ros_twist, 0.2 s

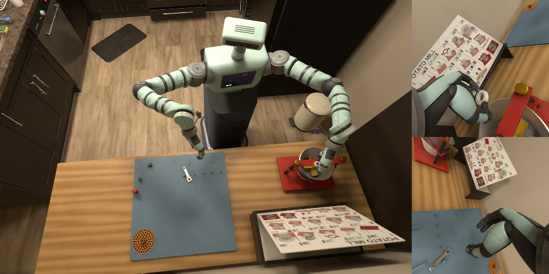R 508 -293 287, 3 -15 -99, 91 42 -4, 40, tips 13 13 104, 17 66 105, 3 65 105. L 659 230 262, 0 0 -100, -90 44 0, 13, tips 14 -21 91, 15 -56 91, 5 -38 54. Base. Camera 874 -306 1207, -42 6 -90, 18 98 -1

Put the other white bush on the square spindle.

right_twist: {linear: {x: 0.000, y: -0.002, z: 0.000}, angular: {x: 0.00, y: 0.00, z: 0.00}}
right_gripper: {position: 0.040}
right_thumb: {thumb_x: 0.000, thumb_y: 0.000, thumb_z: 0.000}
right_index: {index_x: 0.000, index_y: 0.000, index_z: 0.000}
right_middle: {middle_x: 0.000, middle_y: 0.000, middle_z: 0.000}
left_twist: {linear: {x: 0.000, y: -0.002, z: 0.001}, angular: {x: 0.00, y: 0.00, z: 0.00}}
left_gripper: {position: 0.000}
left_thumb: {thumb_x: 0.000, thumb_y: 0.000, thumb_z: 0.000}
left_index: {index_x: 0.000, index_y: 0.000, index_z: 0.000}
left_middle: {middle_x: 0.000, middle_y: 0.000, middle_z: 0.000}
cmd_vel: {linear: {x: -0.017, y: 0.005}, angular: {z: 0.29}}
